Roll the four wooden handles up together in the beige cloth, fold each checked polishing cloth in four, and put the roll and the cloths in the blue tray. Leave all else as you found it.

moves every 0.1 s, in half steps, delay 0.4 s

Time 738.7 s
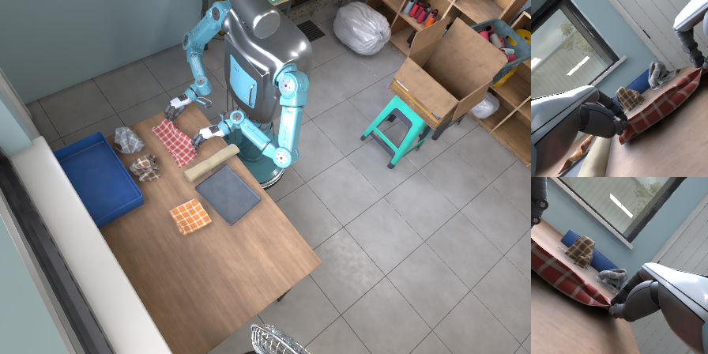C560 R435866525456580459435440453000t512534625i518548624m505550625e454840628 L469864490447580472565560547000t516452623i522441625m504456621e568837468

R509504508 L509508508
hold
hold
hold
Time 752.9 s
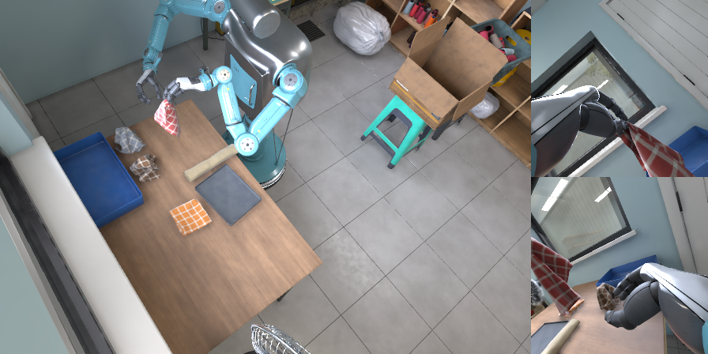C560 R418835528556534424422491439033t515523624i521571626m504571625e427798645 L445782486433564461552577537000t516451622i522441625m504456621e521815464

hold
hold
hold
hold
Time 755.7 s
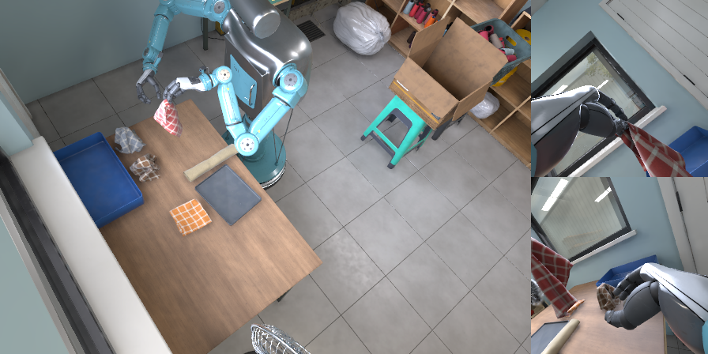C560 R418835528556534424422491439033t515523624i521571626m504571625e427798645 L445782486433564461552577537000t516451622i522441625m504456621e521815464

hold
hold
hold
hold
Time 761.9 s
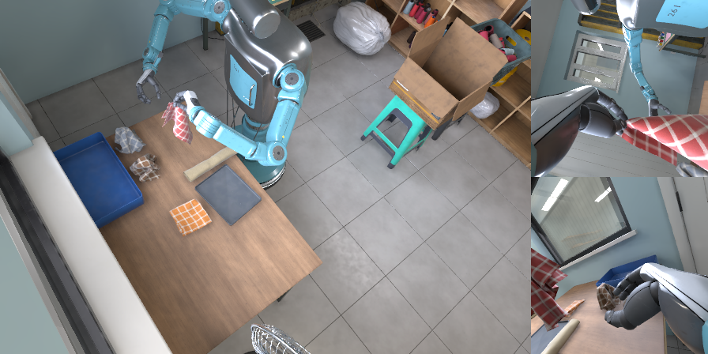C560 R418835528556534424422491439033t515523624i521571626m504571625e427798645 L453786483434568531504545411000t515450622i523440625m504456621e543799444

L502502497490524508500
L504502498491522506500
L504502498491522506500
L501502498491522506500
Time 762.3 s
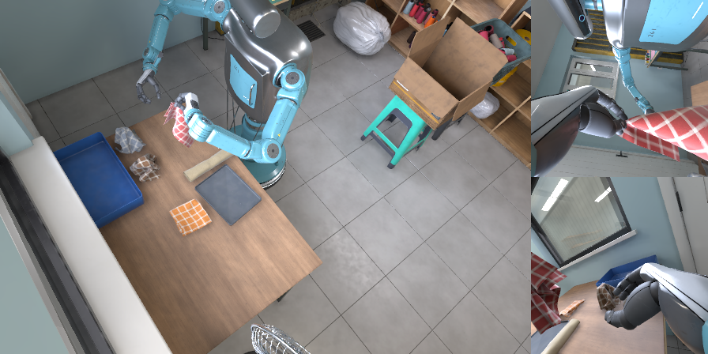C560 R418835528556534424422491439033t515523624i521571626m504571625e427798645 L454786482437566540483538409000t515450622i523440625m504456621e538797446

L501500498491520506500
L501502498494518506500
L504502498494518506500
L503500499492518505500
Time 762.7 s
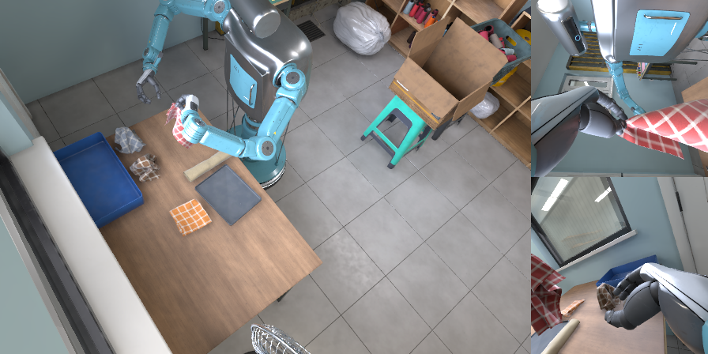C560 R418835528556534424422491439033t515523624i521571626m504571625e427798645 L455787482440565546465531411000t515450622i523440625m504456621e532795448

L501500498492518505500
L501502498494516506500
L501502498495510504500
L500500500
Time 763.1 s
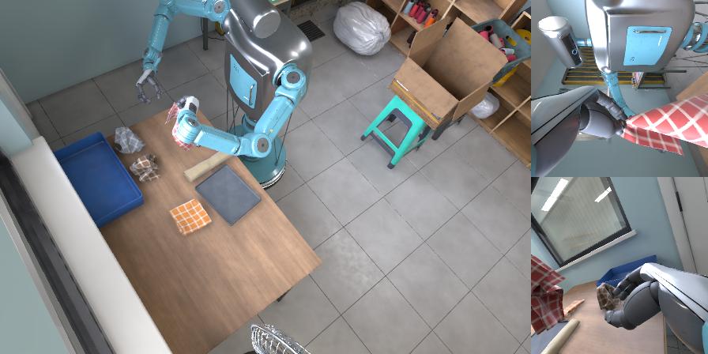C560 R418835528556534424422491439033t515523624i521571626m504571625e427798645 L456787482444565551452525416000t515449622i523440625m504456621e528792449

hold
hold
hold
hold
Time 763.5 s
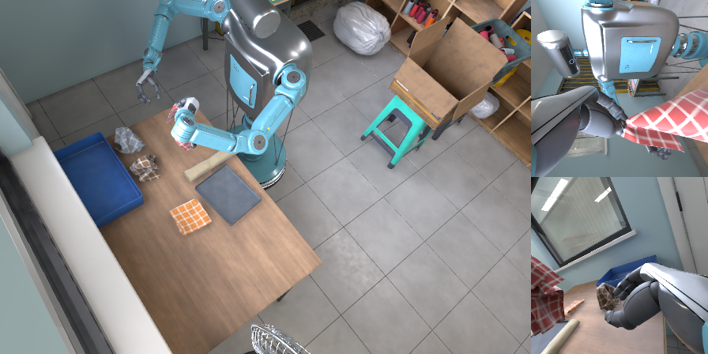C560 R418835528556534424422491439033t515523624i521571626m504571625e427798645 L456787482446565553445520419000t515449622i523440625m504456621e525791450

hold
hold
hold
hold
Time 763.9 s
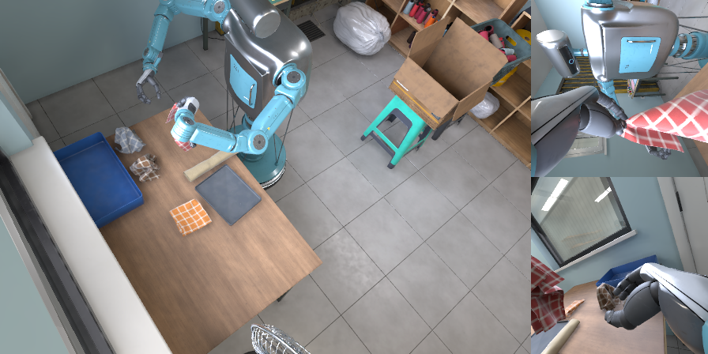C560 R418835528556534424422491439033t515523624i521571626m504571625e427798645 L456787482446565553445520419000t515449622i523440625m504456621e525791450

hold
hold
hold
hold
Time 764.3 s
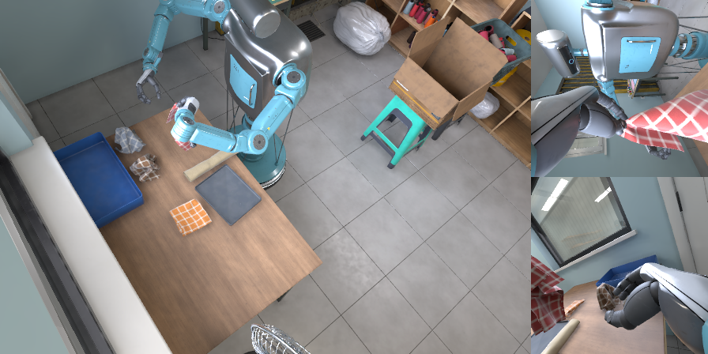C560 R418835528556534424422491439033t515523624i521571626m504571625e427798645 L456787482446565553445520419000t515449622i523440625m504456621e525791450

R500486484499494497500i500499500
R498470468499488497500t501506499i500496499m500498500
R499462460501484498500t500502500i500498500
R500460458502482497500t500505500i500497500
R502456454500480496500t501510498i500493498m500497499
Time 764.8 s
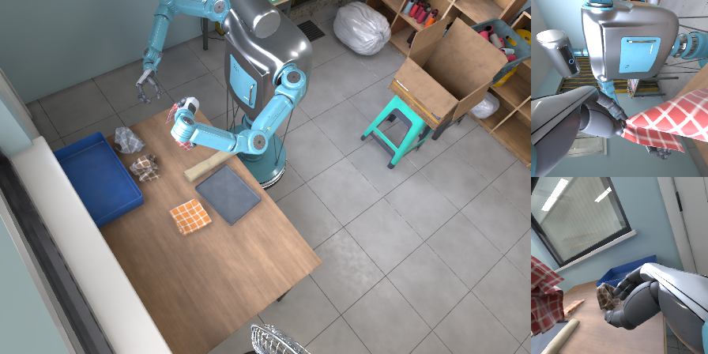C560 R418833526558533426423492436032t515523624i521570626m504570625e426797643 L456787482446566553445520419000t515449622i523440625m504456621e525791450

R507452450500478496500t500501500i500499500m500499500
R513452447500476496500t500496501i500503501
R519454446500474496500
R524458449500472496500i500502500m500501500
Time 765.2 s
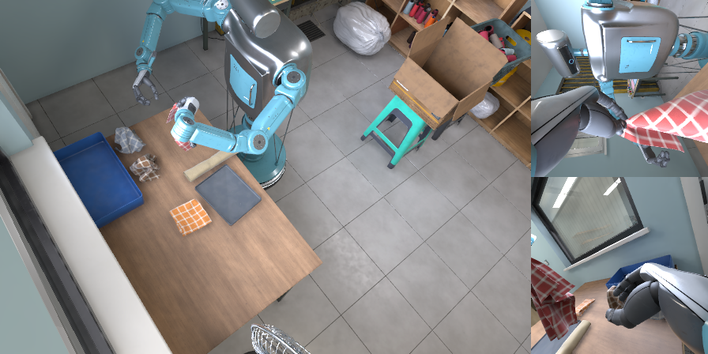C560 R419825518567532433431494427022t516529624i521566625m504568625e420788633 L456787482446565553445520419000t515449622i523440625m504456621e525791450

R529460452499472495500
R531466456499472495500
R531470460500472496500
R531476465500476496500
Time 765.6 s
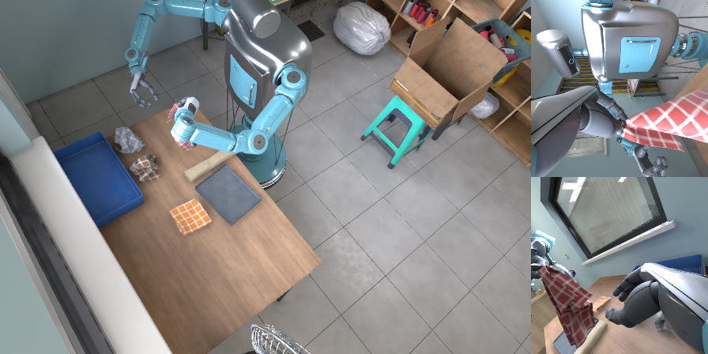C560 R423815507580530448447496415027t515526624i521568626m504568625e415781618 L456787482446566553445520419000t515449622i523440625m504456621e525791450

R532480470500478496500
R529484475500480496500
R526488481499484497500
R516494489499490497500
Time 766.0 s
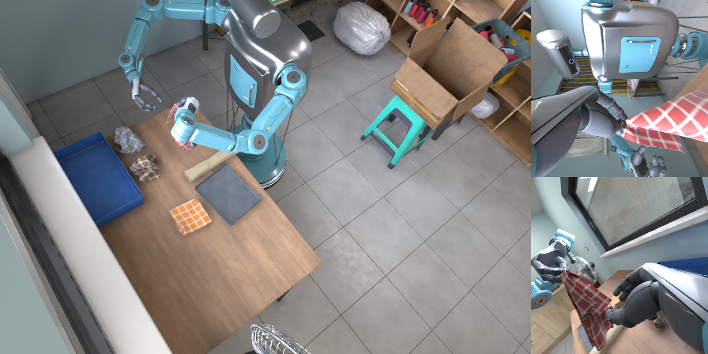C560 R430808499590526465465498406028t515526625i521568625m504568625e415777604 L456787482446566553445520419000t515449622i523440625m504456621e525791450

hold
R500500500 L500500500
hold
hold
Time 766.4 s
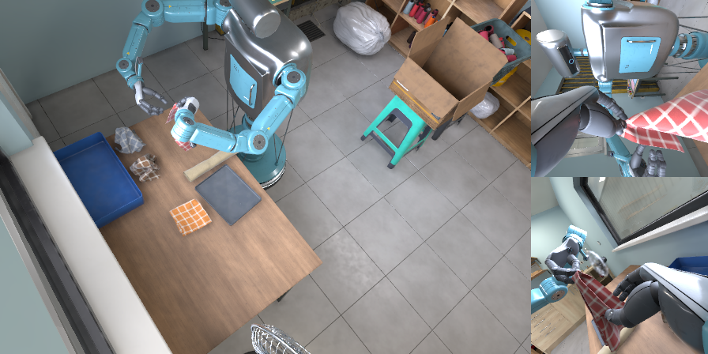C560 R436806496594524477476498403028t515526625i521568625m504569625e416777596 L456787482446565553445520419000t515449622i523440625m504456621e525791450

hold
R507502492
R514504488
R523504486
R528506484499500502500
R532508486
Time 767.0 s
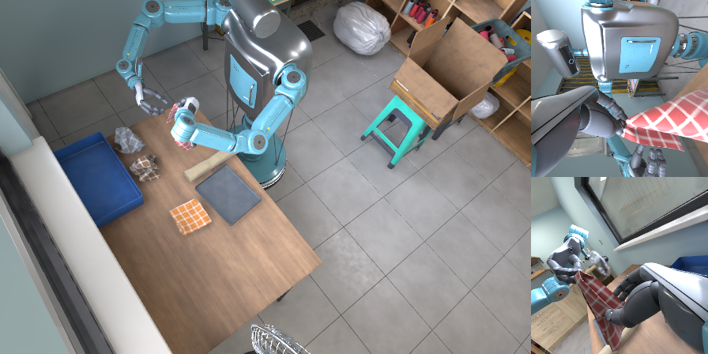C560 R436806495594524477476498403028t515526625i521568625m504569625e416777596 L456787482446565553445520419000t515449622i523440625m504456621e525791450

R531508491
R527506493
R521504496
R513502498
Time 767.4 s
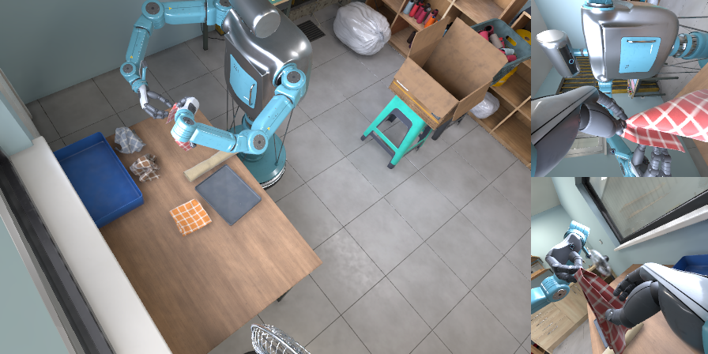C560 R442807492594524477476498403028t515526625i521568625m504569625e416778594 L456787482446565553445520419000t515449622i523440625m504456621e525791450

hold
hold
hold
hold
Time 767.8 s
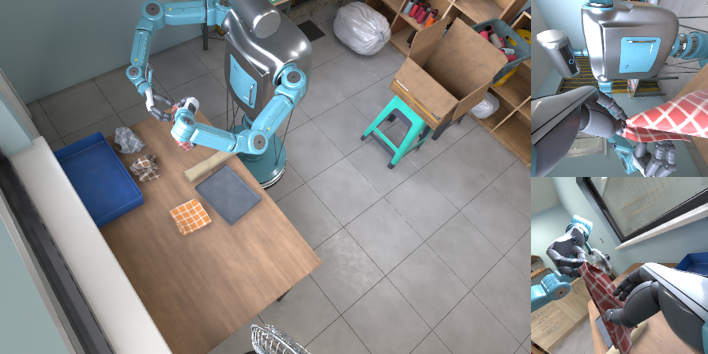C560 R446808491594524477476498403028t515526625i521568625m504569625e416779594 L456787482446565553445520419000t515449622i523440625m504456621e525791450

hold
hold
hold
hold
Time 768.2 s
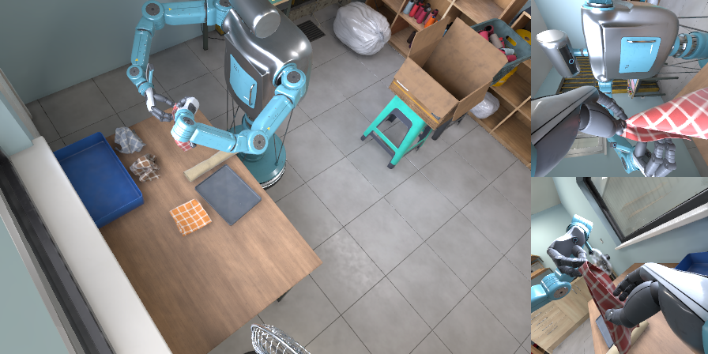C560 R446808491594524476476498403028t515526625i521568625m504569625e416779594 L456787482446565553445520419000t515449622i523440625m504456621e525791450

hold
hold
hold
hold
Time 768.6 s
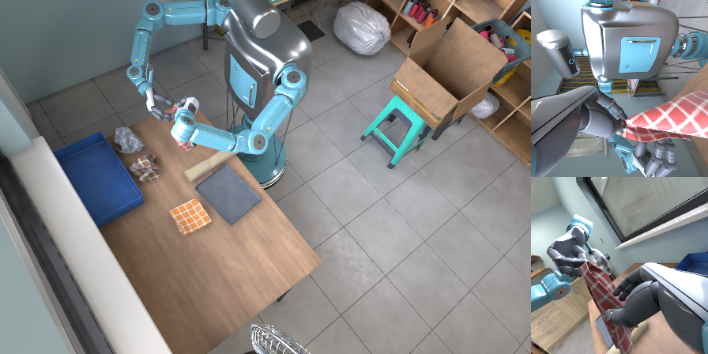C560 R446808491594524476476498403028t515526625i521568625m504569625e416779594 L456787482446565553445520419000t515449622i523440625m504456621e525791450

hold
hold
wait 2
Rt500504500i500498500m500498500
Rt500506500i500496500m500496500
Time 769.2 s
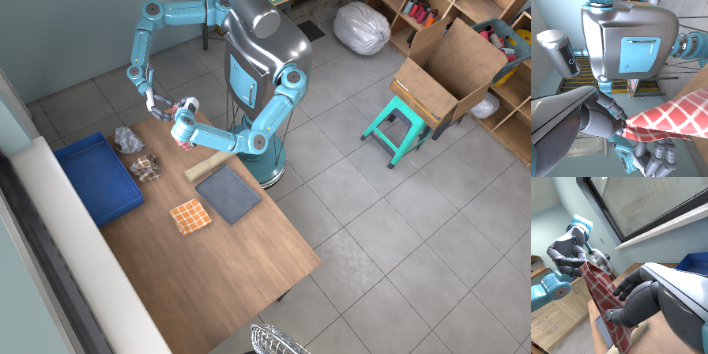C560 R446808491594524476476498403028t515526625i521568625m504569625e416779594 L456787482446565553445520419000t515449622i523440625m504456621e525791450

Ri500496500m500496500
Rt500505500i500496500m500496500
Rt500505500i500496500m500496500
Ri500496500m500496500
Rt499505500i500495500m500496500
Rt499505500i500495500m500496500
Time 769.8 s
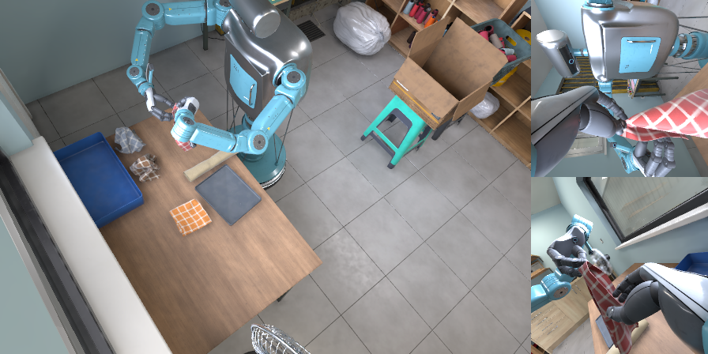C560 R446808491594524476476498403017t516532625i521564625m504564625e416779594 L456787482446565553445520419000t515449622i523440625m504456621e525791450

Rt500505500i500495500m500496500
Rt500505500i500495500m500496500
Rt500506500i500495500m500495500
Rt500506500i500495500m500495500
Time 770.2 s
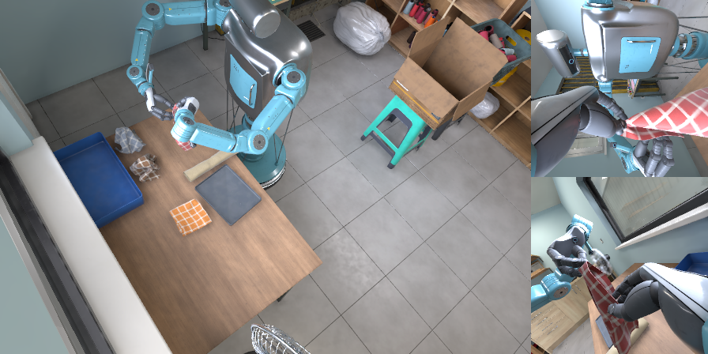C560 R446808491594524476476498403006t515537625i521558625m504559625e416779594 L456787482446565553445520419000t515449622i523440625m504456621e525791450

Rt500506499i500494499m500495500
Ri500492498m500495500
Rt500502499m500495500
Rt500503499i499496499m500499500
